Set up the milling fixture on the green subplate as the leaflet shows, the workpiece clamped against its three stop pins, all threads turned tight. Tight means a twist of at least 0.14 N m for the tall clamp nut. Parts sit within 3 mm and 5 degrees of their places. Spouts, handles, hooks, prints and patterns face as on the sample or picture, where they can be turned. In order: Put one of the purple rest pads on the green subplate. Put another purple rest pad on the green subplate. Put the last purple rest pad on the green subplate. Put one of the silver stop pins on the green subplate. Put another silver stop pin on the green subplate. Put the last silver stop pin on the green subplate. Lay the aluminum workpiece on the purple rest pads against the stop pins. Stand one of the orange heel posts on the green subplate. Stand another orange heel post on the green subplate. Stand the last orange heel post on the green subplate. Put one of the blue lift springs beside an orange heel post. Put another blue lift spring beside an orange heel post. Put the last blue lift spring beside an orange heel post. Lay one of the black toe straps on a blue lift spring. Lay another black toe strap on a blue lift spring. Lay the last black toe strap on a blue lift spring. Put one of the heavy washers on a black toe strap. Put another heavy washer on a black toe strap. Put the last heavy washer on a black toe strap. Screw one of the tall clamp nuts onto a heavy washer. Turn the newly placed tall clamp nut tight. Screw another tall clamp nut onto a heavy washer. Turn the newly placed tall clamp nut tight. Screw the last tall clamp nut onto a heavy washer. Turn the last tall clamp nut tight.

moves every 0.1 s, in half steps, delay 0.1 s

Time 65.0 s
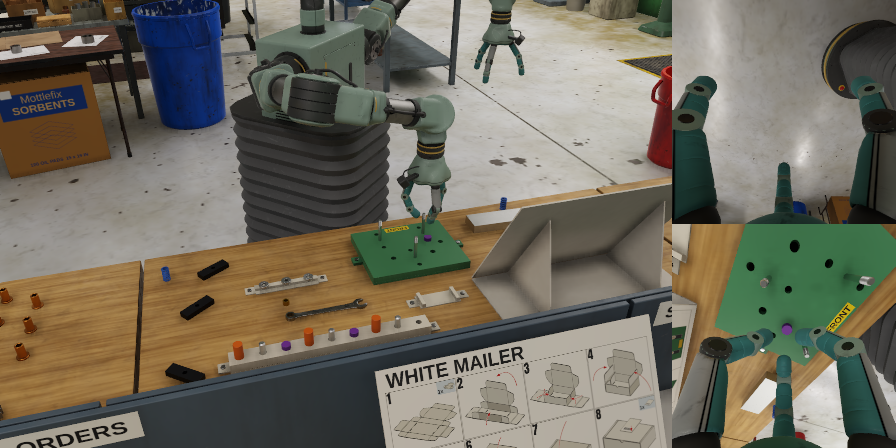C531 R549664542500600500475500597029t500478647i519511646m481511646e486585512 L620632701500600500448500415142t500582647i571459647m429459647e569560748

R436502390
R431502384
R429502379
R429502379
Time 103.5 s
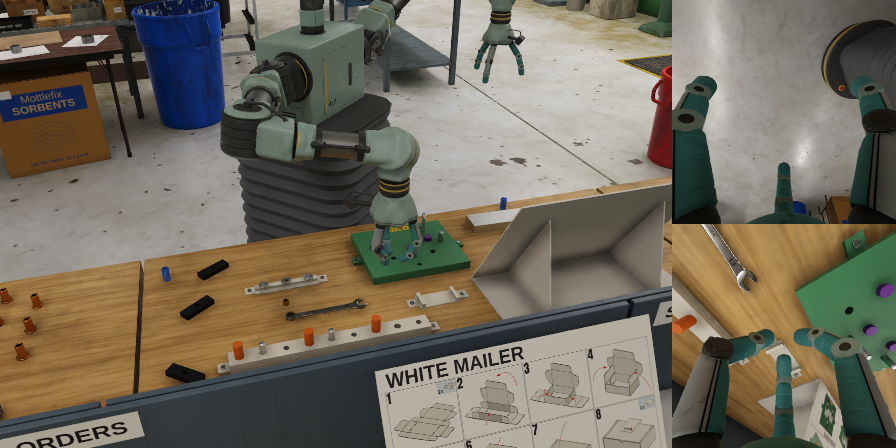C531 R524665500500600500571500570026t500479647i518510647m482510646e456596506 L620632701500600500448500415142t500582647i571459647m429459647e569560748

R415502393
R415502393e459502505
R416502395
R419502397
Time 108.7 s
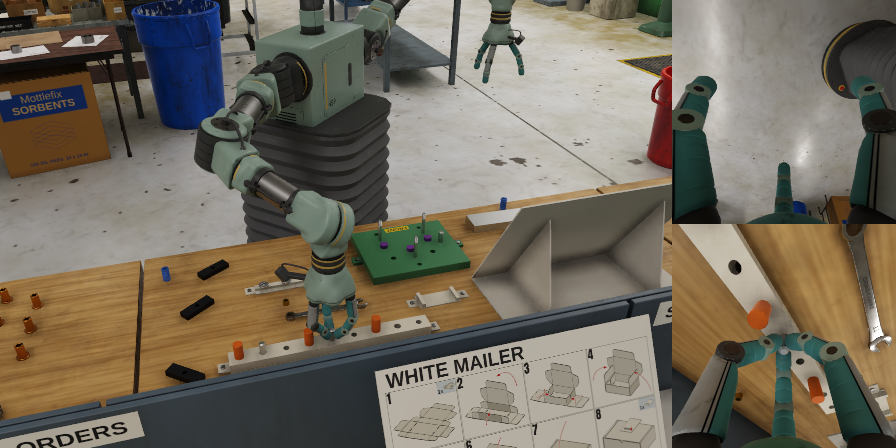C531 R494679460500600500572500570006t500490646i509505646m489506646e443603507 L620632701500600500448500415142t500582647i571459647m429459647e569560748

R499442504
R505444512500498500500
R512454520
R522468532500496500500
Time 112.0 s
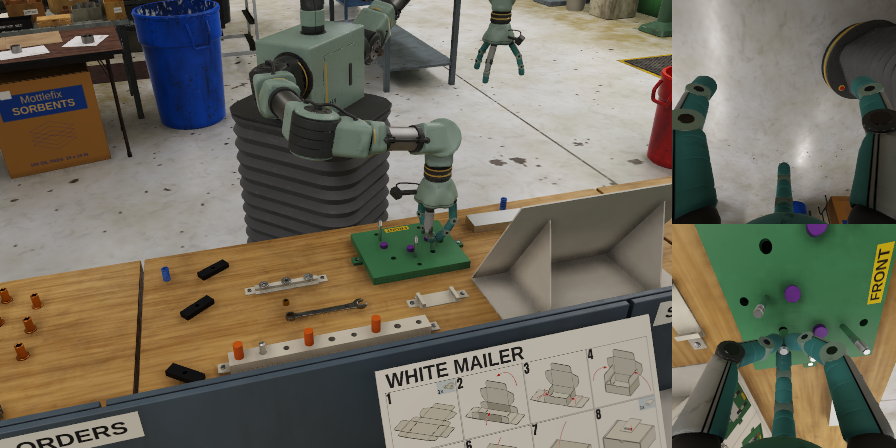C531 R552674534500600500543500590006t500490646i509505646m489506646e487600510 L620632701500600500448500415142t500582647i571459647m429459647e568560748

R497498497
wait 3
R497504500i477488484
R499508502
R499514502
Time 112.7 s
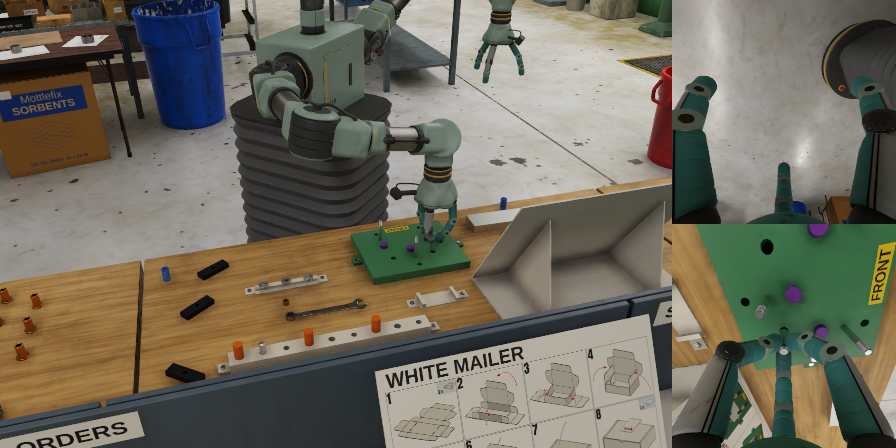C531 R552674534500600500543500590006t500490646i509505646m489506646e487600510 L620632701500600500448500415142t500582647i571459647m429459647e568560748

R499516502
R497518500
R496520499e504508501
R496522499e504510501
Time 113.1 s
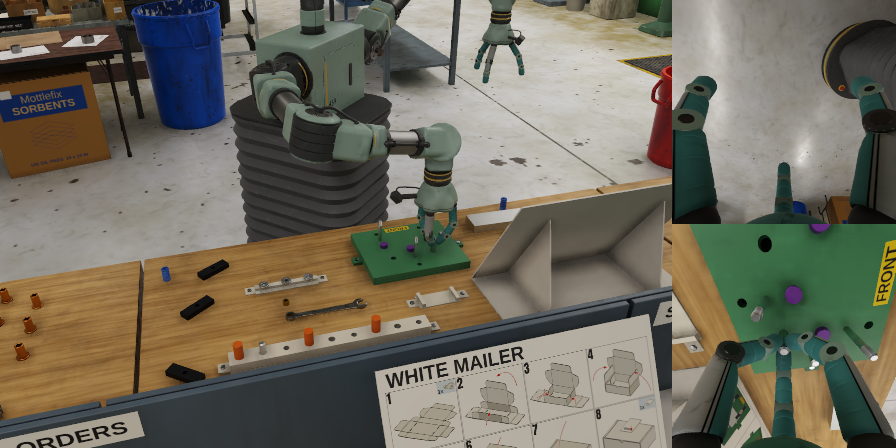C531 R552677534500600500543500590006t500490646i509505646m489506646e487601510 L620632701500600500448500415142t500582647i571459647m429459647e568560748

R496524499e504512501
R496522499e504514501
Re504510501
hold
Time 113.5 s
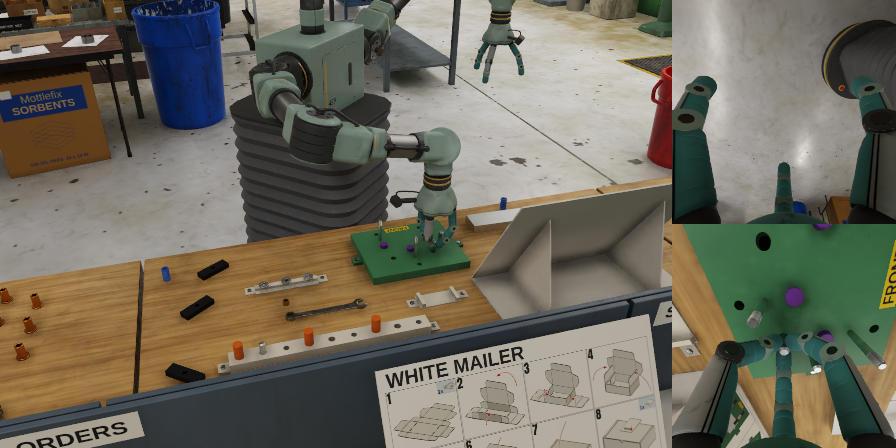C531 R552679534500600500543500590005t500490646i509505646m489506646e487602510 L620632701500600500448500415142t500582647i571459647m429459647e569560748

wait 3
R496508499
R494506498
R494502498
R494500498t499517490m524488483
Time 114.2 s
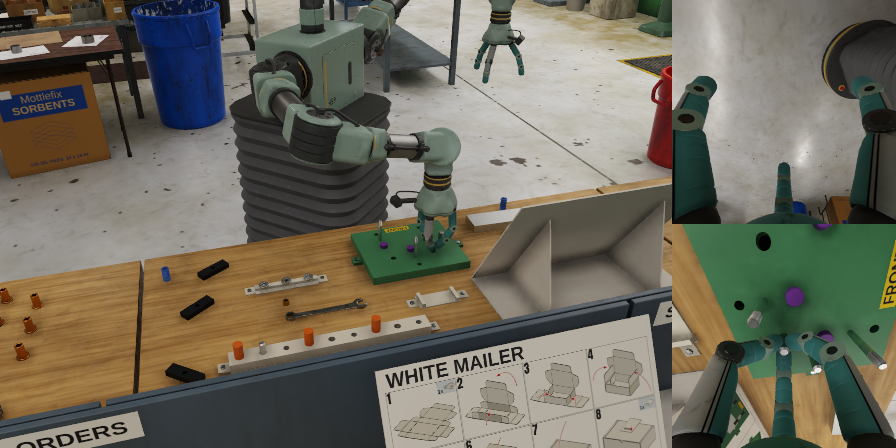C531 R552679534500600500543500590005t500490646i509505646m489506646e488602510 L620632701500600500448500415142t500582647i571459647m429459647e569560748

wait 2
Rt500513493i482490488m519490488
R496498499t500504498i494497497m507496497
Rt500499500i501500500m499500500
Rt500498500i502501500m498501500
Rt500497500i502501500m498501500
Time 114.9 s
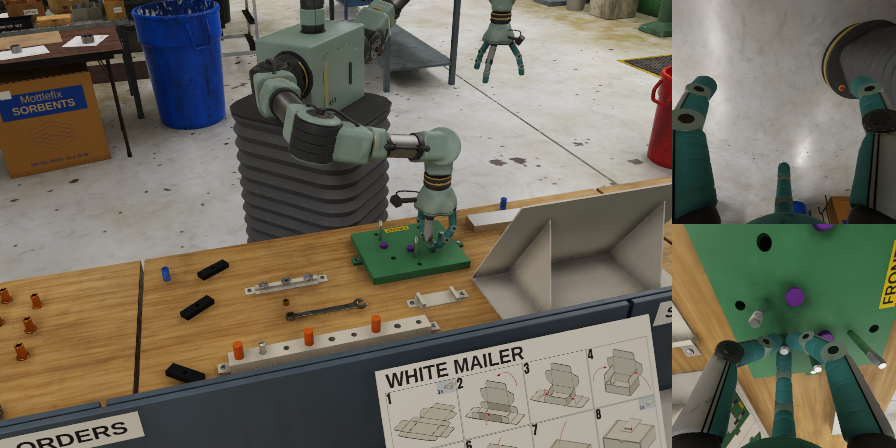C531 R552679534500600500543500590010t500488646i511506647m488507647e487602510 L620632701500600500448500415142t500582647i571459647m429459647e569560748

R496496499t500496500i503502500m497502500
R496484499t500492500i508505499m493504499
R497466500m494503499
R497444500i505503500m497502500
R497430500
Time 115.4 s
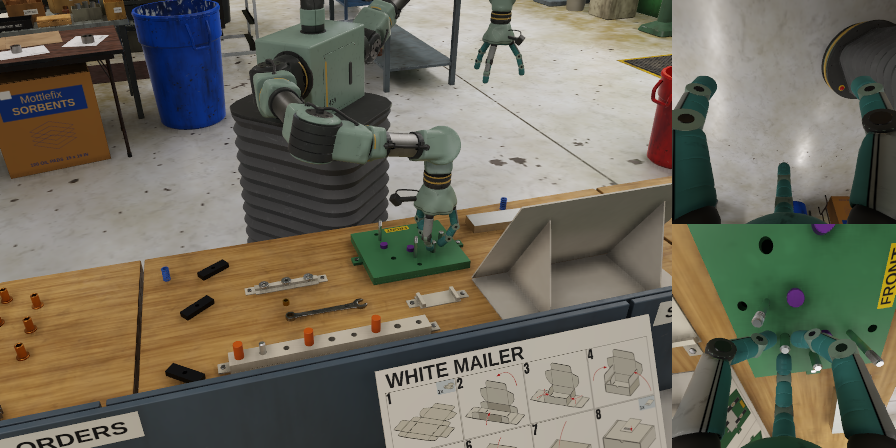C531 R552677534500600500543500590023t500481646i516509646m482510646e487601510 L620632701500600500448500415142t500582647i571459647m429459647e569560748

R488428492500498500500
R479440485
R463462469500494500500t500499501
R450480457500490500500
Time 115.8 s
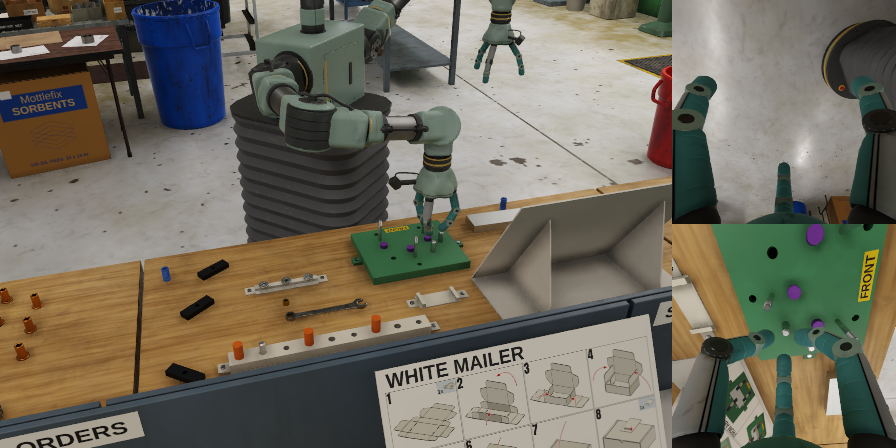C531 R550666533500600500542500591026t500480646i518511647m482511647e484595510 L620632701500600500448500415142t500582647i571459647m429459647e569560748

R431494439500484500500
R416500426500482500500
R404502416500480500500
R398502410500478500500
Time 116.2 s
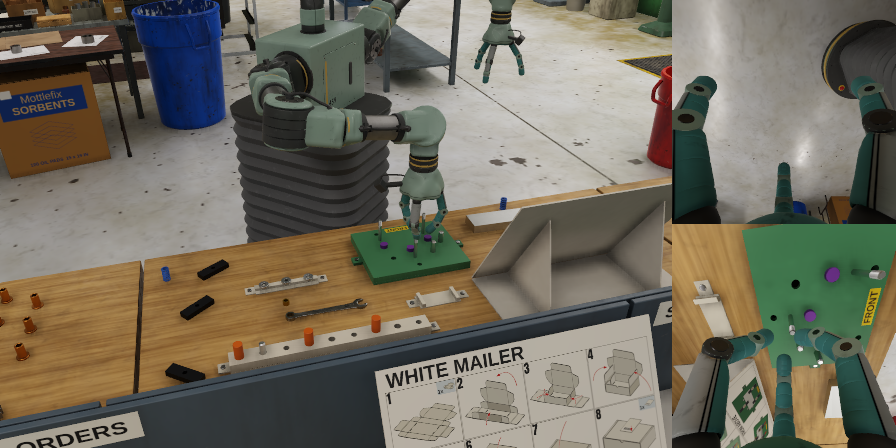C531 R541664524500600500535500594027t500479647i518511647m482511647e473594507 L620632701500600500448500415142t500582647i571459647m429459647e569560748

R395502408500476500500
R395502408500476500500e394504501
R395502408500476500500e403504506
R395502408500476500500
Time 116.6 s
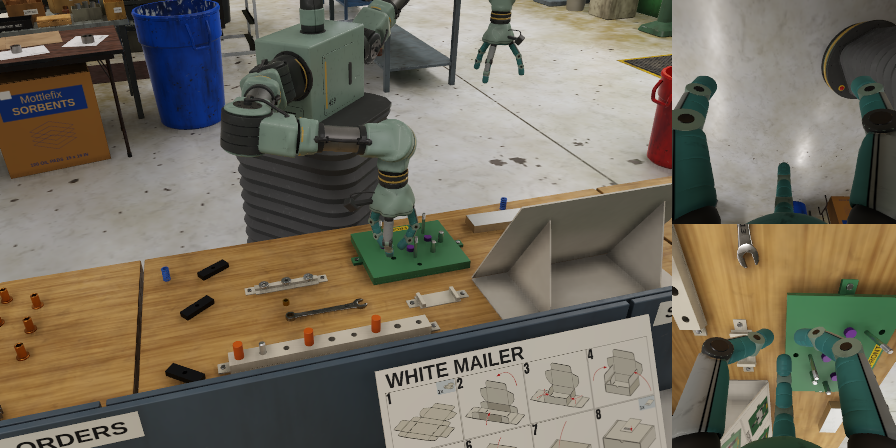C531 R526665510500600500524500597027t500479647i518511647m482511647e454595506 L620632701500600500448500415142t500582647i571459647m429459647e569560748

R395502408500476500500
R395502408500478500500
R396502409499478502500
R396502409499476502500
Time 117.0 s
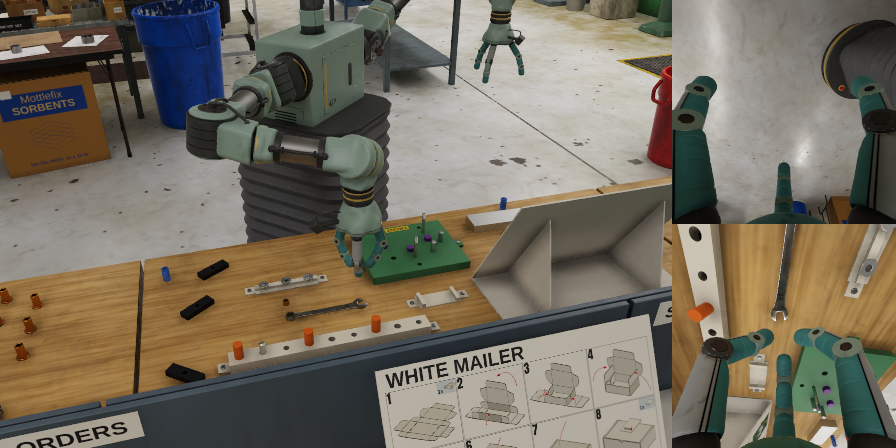C531 R506666492501600500509499600027t500479647i518511647m482511647e438597508 L620632701500600500448500415142t500582647i571459647m429459647e569560748

R396502409499476502500
R396502409500476500500
R395502408500476500500
R396502409498476499500
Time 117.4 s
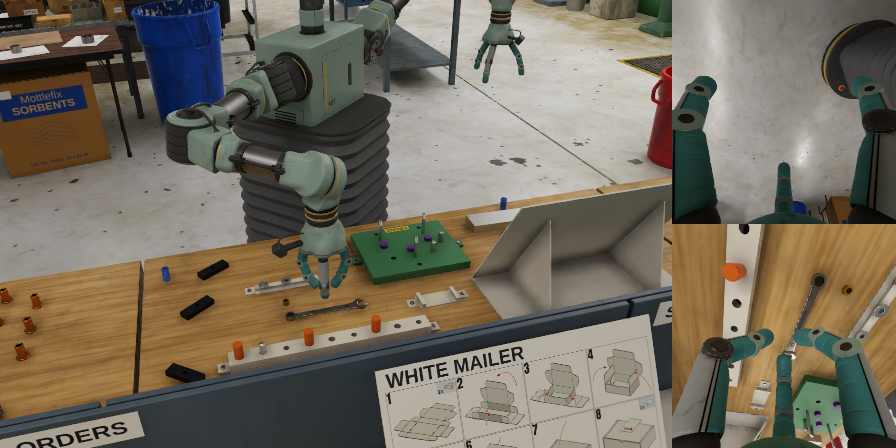C531 R489666477500600501496499600027t500479647i518511647m482511647e427601511 L620632701500600500448500415142t500582647i571459647m429459647e569560748

R399500412497476500500
R405500417497478500500
R421500430499482502500
R436502446499486502500
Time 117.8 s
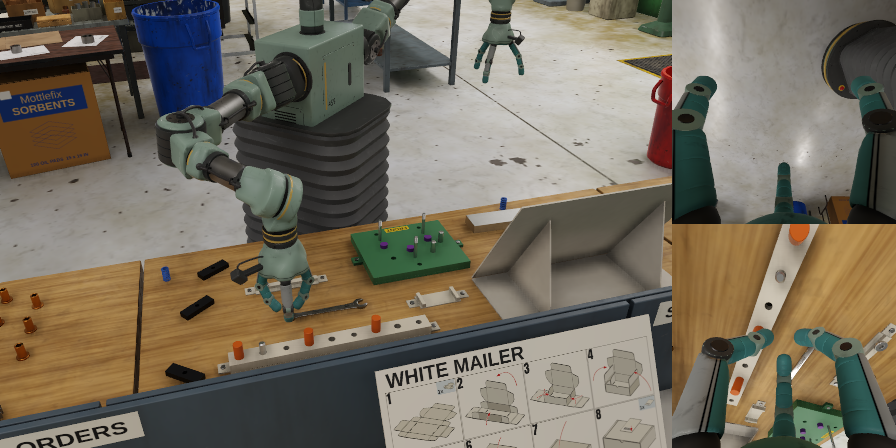C531 R474667463501600500484500599027t500479647i518511647m482511647e423602512 L620632701500600500448500415142t500582647i571459647m429459647e569560748

R454508461499490502500
R470514474499492502500
R482522487
R491526495
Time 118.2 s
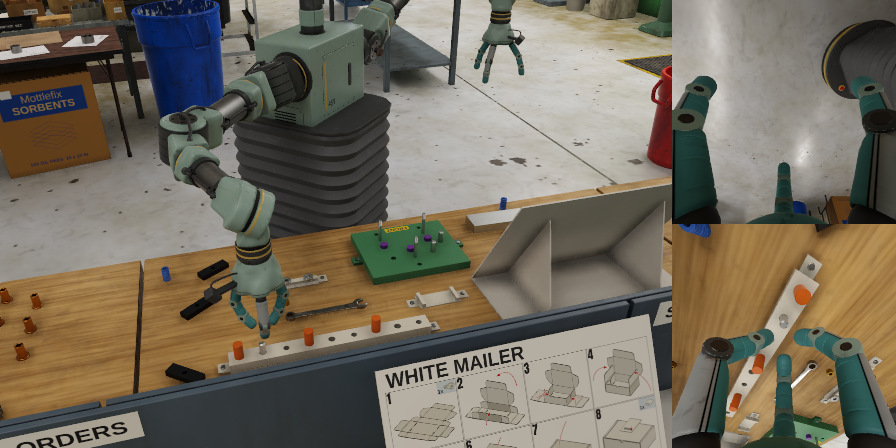C531 R463669453500600500476500597027t500479647i518511647m482511647e425602512 L620632701500600500448500415142t500582647i571459647m429459647e569560748

R494520500
hold
hold
hold
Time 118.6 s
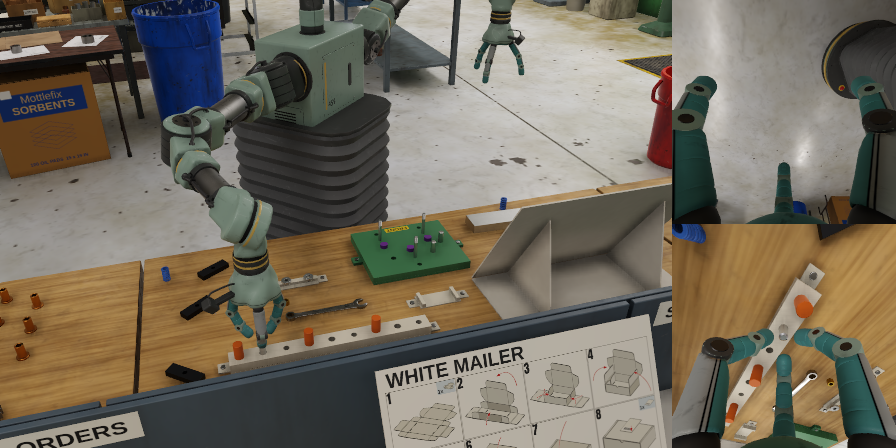C531 R462673452500600500475500597027t500479647i518511647m482511647e425603511 L620632701500600500448500415142t500582647i571459647m429459647e569560748

hold
hold
R500496503
R502494504
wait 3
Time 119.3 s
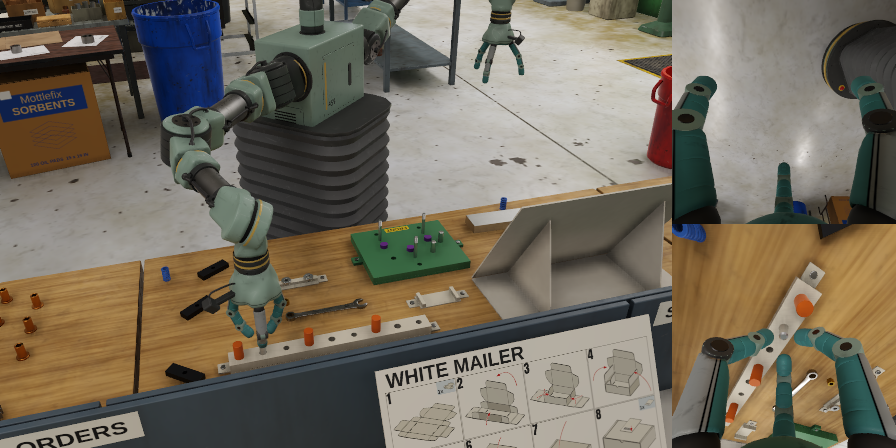C531 R462672452500600500475500597027t500479647i518511647m482511647e425603512 L620632701500600500448500415142t500582647i571459647m429459647e569560748

R499506502
R499516502
R499522502
R499520502
R499516502
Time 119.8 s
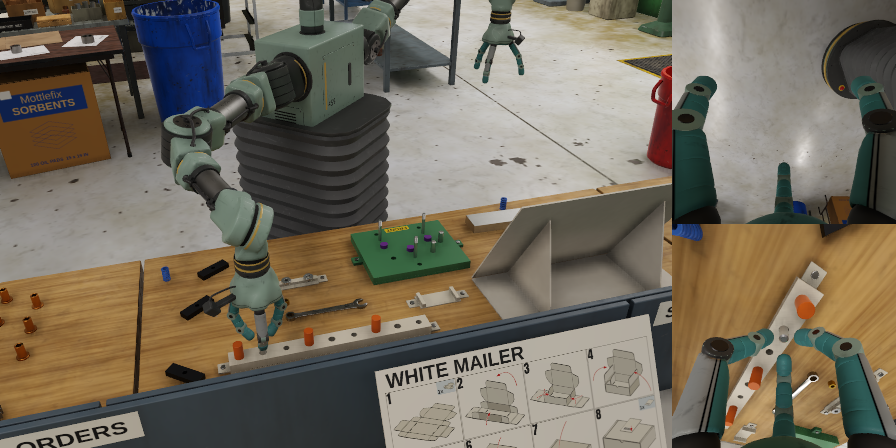C531 R462675452500600500475500597027t500479647i518511647m482511647e426604511 L620632701500600500448500415142t500582647i571459647m429459647e569560748

R499512502
R499512502
R500512503
R500510503
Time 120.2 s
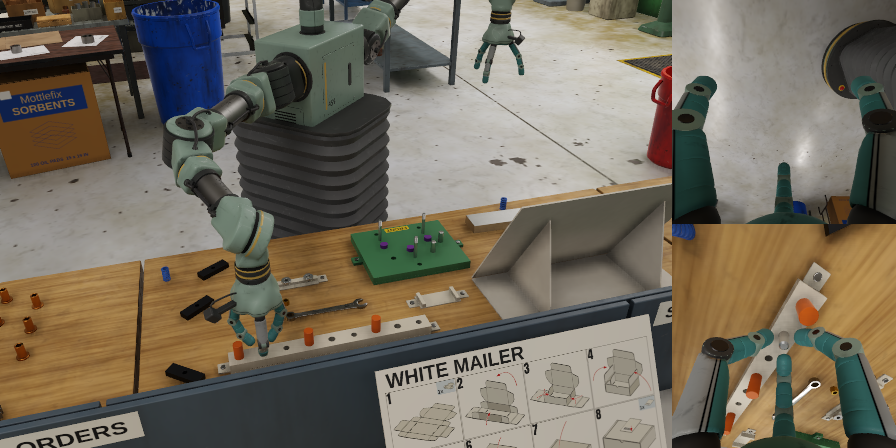C531 R462678452500600500475500597027t500479647i518511647m482511647e426604511 L620632701500600500448500415142t500582647i571459647m429459647e569560748

hold
hold
hold
Rt500505500i496498500m504498500
Rt500506500m504497500
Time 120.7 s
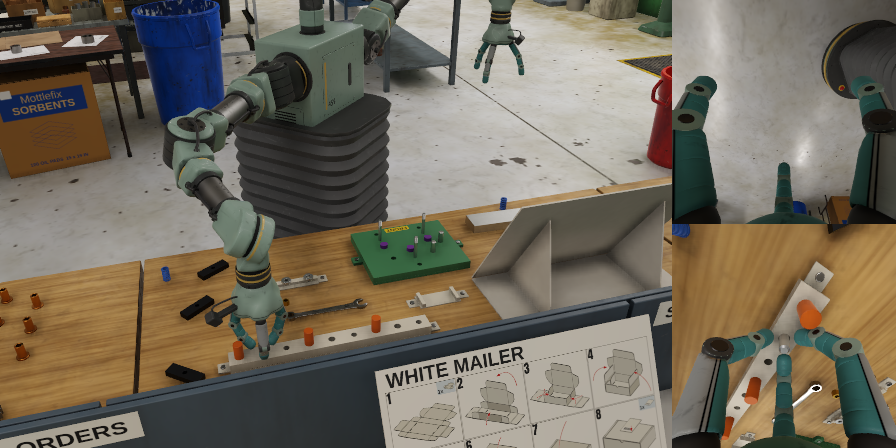C531 R462679452500600500475500597027t500479647i518511647m482511647e427604511 L620632701500600500448500415142t500582647i571459647m429459647e569560748

R499496502t500506500i496497500m504497500
Rt500506500i495497500m505497500
Rt500506500m505497500
Rt500506500i495497500m505497500
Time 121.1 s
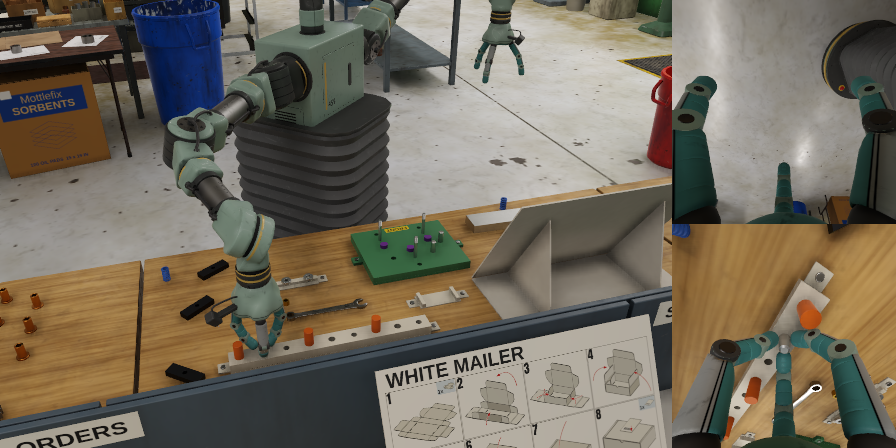C531 R462679452500600500475500597015t500485647i514508647m486508647e427604511 L620632701500600500448500415142t500582647i571459647m429459647e569560748

Rt500506500i495497500m505497500
Rt500504497i495497497m505497497
Rt500511493i486492491m514492491
Rt500518488i478488483m522487483
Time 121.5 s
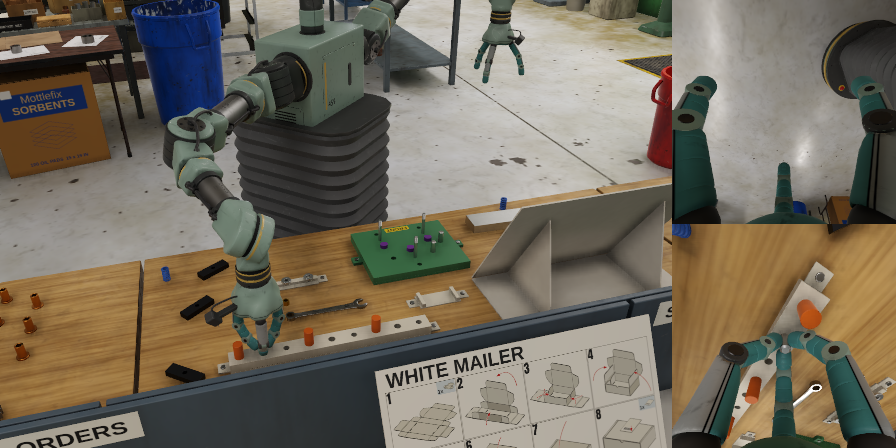C531 R462679452500600500475500597008t500489648i512506648m489506648e427604511 L620632701500600500448500415142t500582647i571459647m429459647e569560748

Rt500519488i476487482m524487482
Rt500518489i477487483
hold
hold
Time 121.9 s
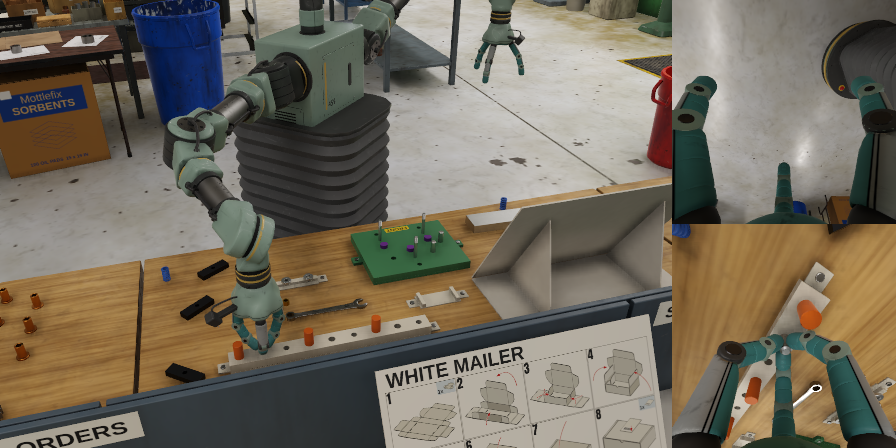C531 R462679452500600500475500597006t500491646i510506646m490505646e427604511 L620632701500600500448500415142t500582647i571459647m429459647e569560748

R499482502
R499468502
R500450503
R500444506
R505444512
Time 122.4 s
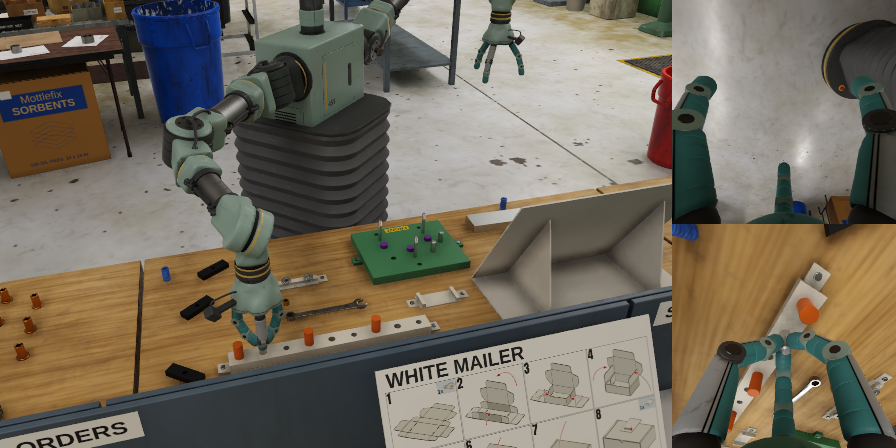C531 R462677452500600500475500597006t500491646i511505646m490505646e426604511 L620632701500600500448500415142t500582647i571459647m429459647e569560748

R513454519
R522466529
R533478538
R547484556
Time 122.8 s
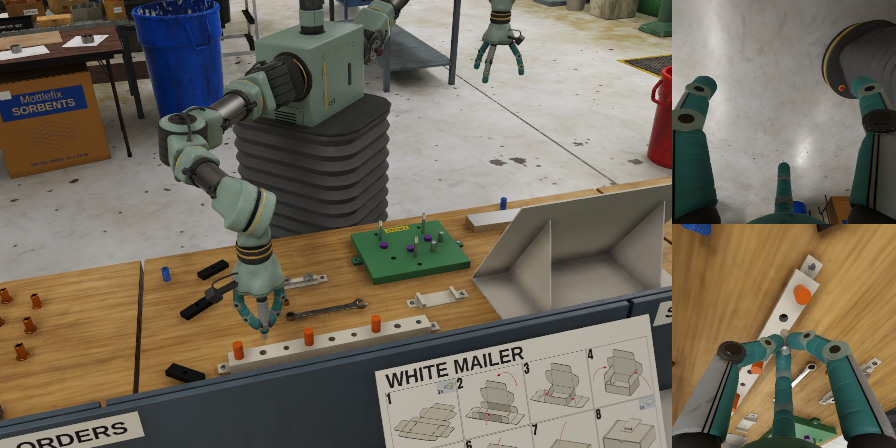C531 R464668454500600500475500597006t500491646i511505646m490505646e424603512 L620632701500600500448500415142t500582647i571459647m429459647e569560748

R561486573
R574486589
R583486597501500498500e504490498 Le501500498
R588484601e515484495
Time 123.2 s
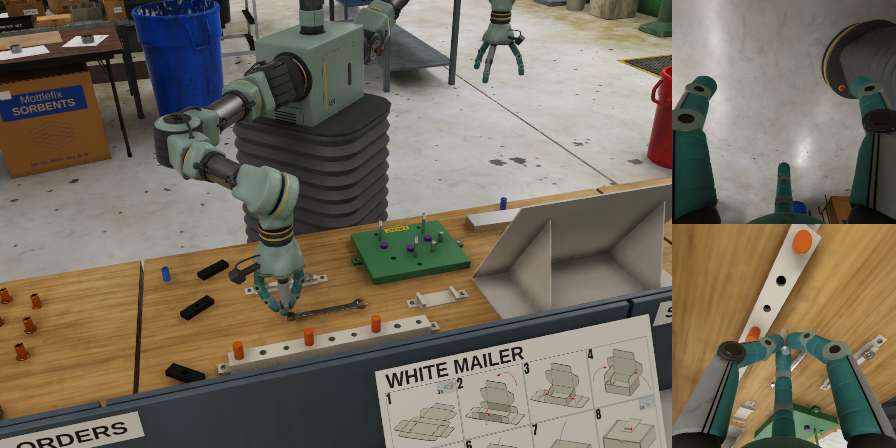C531 R474666465500600500475500597005t500491646i511505646m490505646e422603513 L620632701500600500448500415142t500582647i571459647m429459647e569560748

R589482602
R586484602
R586486602
R588484601t500517490i476488483m524489483
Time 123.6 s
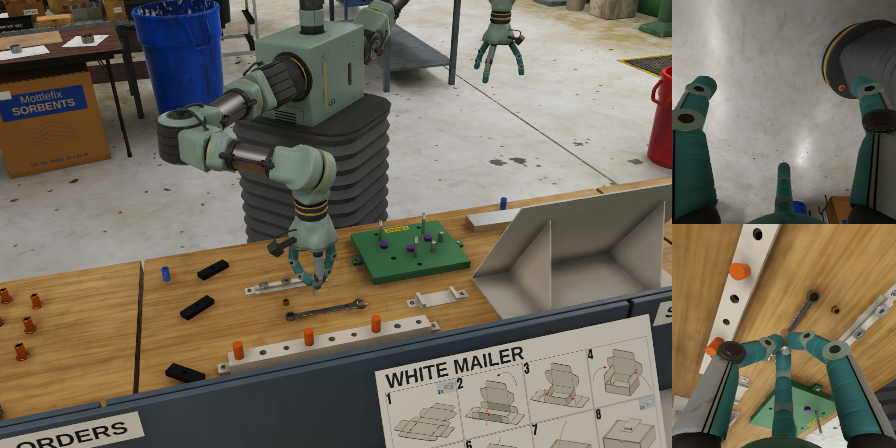C531 R489664482500600500475500597005t500491646i511505646m490505646e425601512 L620632701500600500448500415142t500582647i571459647m429459647e569560748

R589484602
R589484602
R588484604e580466484
R588484601e591466486
